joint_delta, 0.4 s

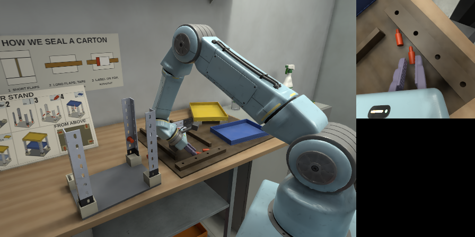R joints 12 55 2 100 -58 76 -40, 465 -179 24, -57 -42 -71, -60 80 0, 19. Torso joints 578. Base. Camera 90 480 480, 52 -77 -38, -83 -56 -1

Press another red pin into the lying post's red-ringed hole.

R500500500500500500500481 B500500500
